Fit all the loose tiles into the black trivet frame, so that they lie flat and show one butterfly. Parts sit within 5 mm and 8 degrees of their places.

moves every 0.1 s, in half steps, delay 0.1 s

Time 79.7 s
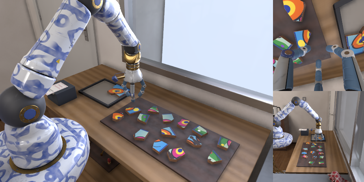C531 R499629453500600500509500600049t500467647i528516647m472516646e466514401

R588500400498516500500
R588500400498516500500
R586500400498516500500
R586500400500518500500
R586500402500518500500
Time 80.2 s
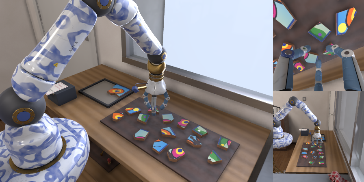C531 R524629423500600500526500597049t500467647i528516647m472516646e477513385

R588498402498516500500
R586500402498516500500
R586504404500516498500
R579510409500514498500
R562514429498512500500
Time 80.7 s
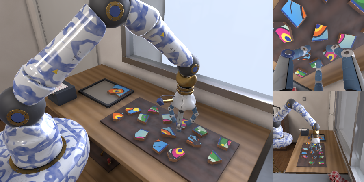C531 R545629400500600501539500592049t500467647i528516647m472516646e485517375

R544516448498508500500
R524514473500504498500
R510510489500502498500
hold
hold
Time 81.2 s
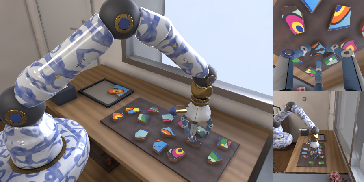C531 R554633390500600500544500590049t500467647i528516647m472516646e491523370

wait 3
R500502500
R500506498500502500500
R501510496500504500500
R498512498
R498512498
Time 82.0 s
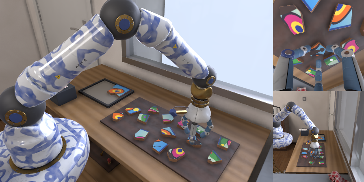C531 R554634390500600500545500589049t500467647i528516647m472516646e492524370

R500510500
R500510500t500505500i496497500m504497500
R500512500
Rt500505500i495497500
R500502500i498499500
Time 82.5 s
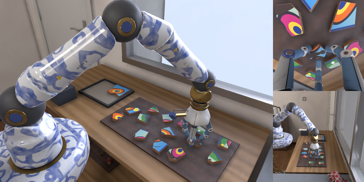C531 R554637390500600500545500589043t500471647i525514647m475515647e492525371

Rt500504498i495498498m504498498
Ri496498498
Ri495497498m505497498
Rt500503500
Rt500503500
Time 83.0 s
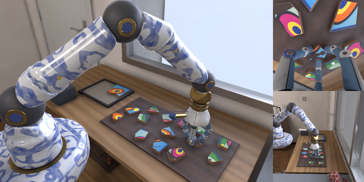C531 R554637390500600500545500589038t500473646i523513646m476514646e493525371

R500494500t500504500i495497499m505497499
R500482500t500504499
R498468502500502500500
R493458507
R478460523500508500500
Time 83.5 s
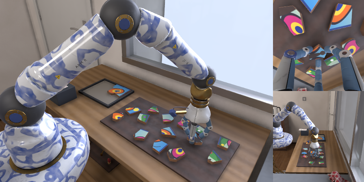C531 R553631390500600500546500589038t500473647i523513647m476514646e490522370

R460474546500514500500
R440486572500520500500
R421494591500528502500
R409498603500532502500
R406500607500532502500
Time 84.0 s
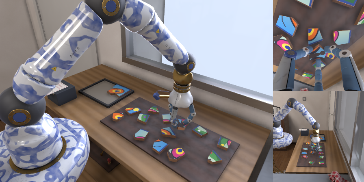C531 R536628410500600500564500577038t500473647i523513647m476514646e480515382

R406500607500532500500
R404500609502534500500
R404498607502534500500
R406498607500532502500
R406500607500532502500
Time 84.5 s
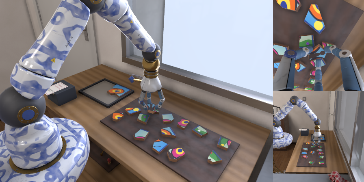C531 R513628436501600500583500556038t500473647i523513647m476514646e468512394

R406500607502532500500
R406500609502534500500
R404500609500534500500
R406500607500532500500
R406498607502532500500
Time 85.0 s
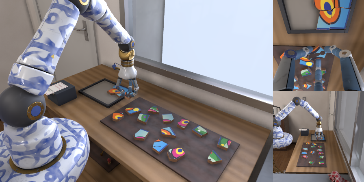C531 R485628468500600499596500526038t500473647i523513647m476514646e451517413

R409502605502532500500
R411508602502532500500
R424516587502528500500
R443520566502520500500
R465520541502512500500
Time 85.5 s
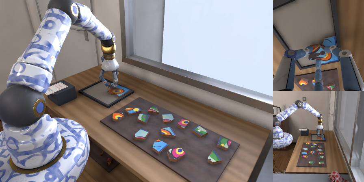C531 R464630492500600499600500502038t500473647i523513647m476514646e440527425

R485516518502506500500
R495510505
hold
hold
hold
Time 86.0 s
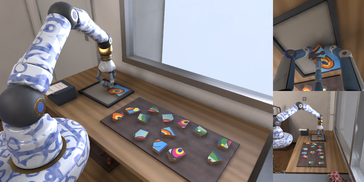C531 R461633496500600500600500498038t500473647i523513647m476514646e438531429

hold
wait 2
R500502500
R498506500
R498508500
R500506500
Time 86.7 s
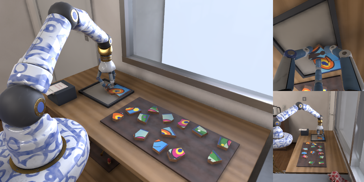C531 R461634496500600500600500498038t500473647i523513647m476514646e438532429

R502504500
R504502501
hold
Rt500502499i498499499m503499499
Rt500501500i501500500m500501500
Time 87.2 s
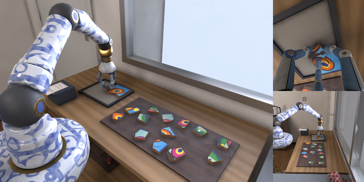C531 R461635496500600500600500498038t500473647i523513647m476513646e438533429

Rt500499500i501501500m499501500
Rt500498500i501501500m498501500
Rt500497500i503502500m497501500
Rt500497500m498501500
hold
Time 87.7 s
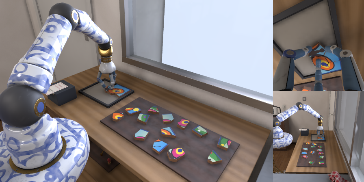C531 R461635496500600500600500498044t500470647i526515647m474515647e438532429

hold
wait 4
R500492500
R500482498t500498500i502501500m498501500
R503474494t500496500i504502500m496503500
R508470485
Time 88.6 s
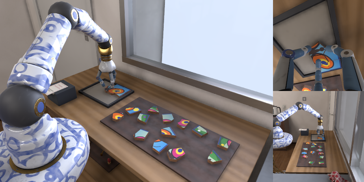C531 R461633496500600500600500498047t500468647i527516647m473515647e438532429

R520478463
R532486438500502500500
R546492414
R555496395498504500500
R560500386
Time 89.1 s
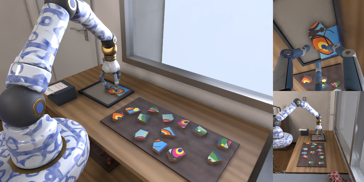C531 R471628477500600501600500496054t500465647i531517647m469518647e442518418

R560500386498502502500
R560498386500504502500
R560498386
R561498384498504500500
R561500384
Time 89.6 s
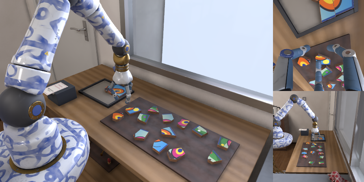C531 R487628446500600501600500493054t500465647i531517647m469518647e450508403

R560500386498504500500
R560498386498504500500
R560498386498504500500
R560500386
R562500386498504500500
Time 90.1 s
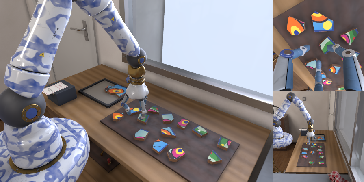C531 R504628415500600501599500490054t500465647i531517647m469518647e459504389

R562500386
R558504390498504500500
R552510397
R543514418498502500500
R531516442
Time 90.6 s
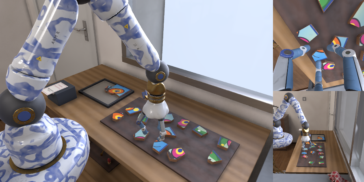C531 R518630387499600500599501487054t500465647i531517647m469518647e469505378

R517514468
R506512487
hold
hold
hold
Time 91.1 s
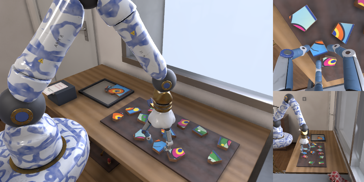C531 R521633383500600500599500487054t500465647i531517647m469518647e471507377

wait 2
R500502500
R500506502
R500510502500498500500
R498512502
R498510500
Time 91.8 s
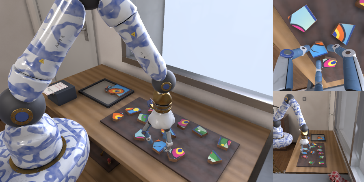C531 R521634383500600500599500488054t500465647i531517647m469518647e472507377

R500510500
R500510500t500506500i495497500m504497500
R500510500
R500508500t500506500i495497500m504497500
Rt500501500i496498500m504498500
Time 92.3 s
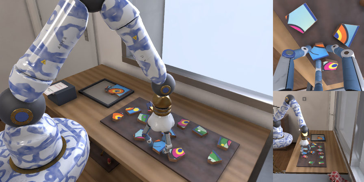C531 R521637384500600500599500488046t500470647i527515647m472516647e474509378

Rt500504499i496498499m504498499
Rt500505498i495497498m505497498
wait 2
Rt500504499m504498499
Rt500502499i498499499m502499499
Rt500500501i500500501m500500501
Rt500499500i501500500m499500500
Rt500498500i501501500m498501500
Rt500498500i502501500
Rt500498500m498501500
Rm499500500
Ri501501500
hold
R500502500
Rt500505499i495497499m504498500
hold
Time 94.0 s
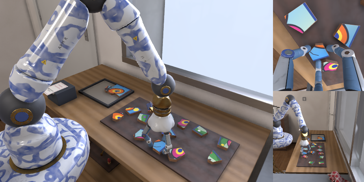C531 R521638384500600500599500488050t500467647i529517647m471517646e474509378

Rt500505500m504498500
Rt500502499i498499499m502499499
Rt500503499i495497498m505497498
hold
hold
Ri496498499m504497499
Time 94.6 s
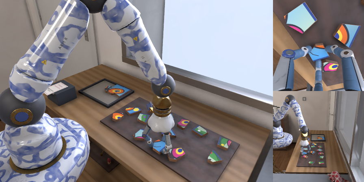C531 R521638384500600500599500488044t500470646i526515646m473516646e475509378

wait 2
R500486500
R500472500
R497462506500498500500
R494456515500494500500
R481466542500484500500
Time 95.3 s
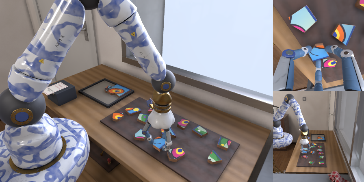C531 R521633384500600500599500488044t500470646i526515646m473515646e471506377

R467480568500474500500
R455492596500464500500
R448498613500456500500
R444498623500452500500
R442498627502452500500
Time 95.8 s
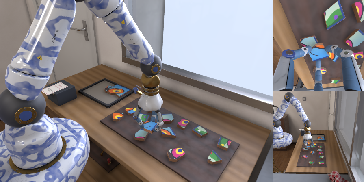C531 R511628404500600500599500515044t500470646i526515646m473515646e463504383

R440500626502452502500
R440500626502452502500
R442500625502452500500
R440500626502452500500
R440500626502452500500
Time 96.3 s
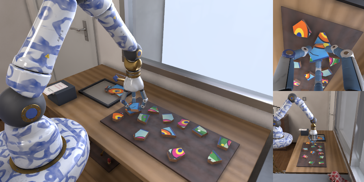C531 R494628441500600500580500561044t500470646i526515646m473515646e457508399

R442500625502454500500
R442500625502454500500
R442500627502452500500
R442500625502452500500
R442500623502452500500t500504499i497497499
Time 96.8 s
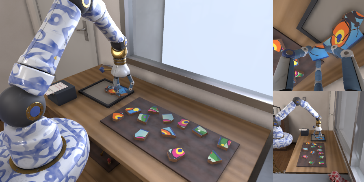C531 R478628475500600499546501589044t500470646i526515646m473515646e454521415

R443506621502454500500
R448512611502458498500
R460518589502466498500
R472522564502476500500
R486520536502486500500
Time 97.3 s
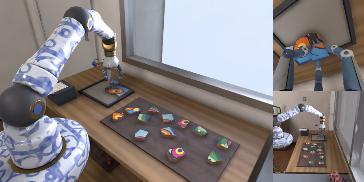C531 R464631503500600499509501600044t500470646i526515646m473515646e449541431

R496514514
R497506504
R500502500502500500500
hold
hold
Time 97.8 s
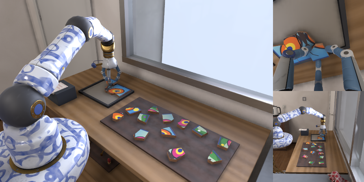C531 R463634507500600500505500600044t500470646i526515646m473515646e449543432

hold
R500498500
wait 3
R500502500
R500506500
R500508500
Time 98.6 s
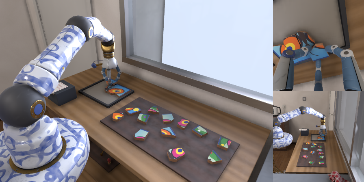C531 R463634507500600500505500600044t500470646i526515646m473515646e449544432

R500508500
R500506498
R501502496500498500500
hold
R498500500t500503499i498499500m503497499
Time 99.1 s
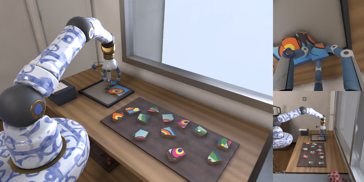C531 R463635506500600500504500600044t500470646i526515646m473515646e449544432

Rt500501500i499500500m501499500
R500500500t500499500i501500500m499500500
Rt500498500i501500500m499501500
Rt500498500i502501500m498501500
Rt500498500
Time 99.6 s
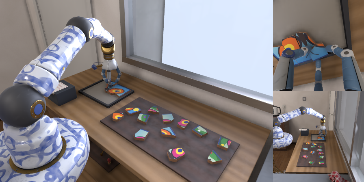C531 R463636506500600500504500600047t500469646i527515647m472516647e449544432

Rt500498500m499500500
hold
hold
Rt500499500
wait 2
R500490500
R500480498t500498501i501501500m499501500
R503472494500504500500t500498500
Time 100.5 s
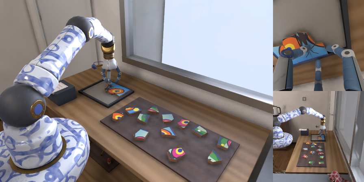C531 R463634506500600500504500600050t500466647i529516647m471516647e449543431

R506470485500508500500t500499500i502501500
R518476460500520500500
R531486434500534500500
R543492407498550500500
R551496391498560500500e521426441
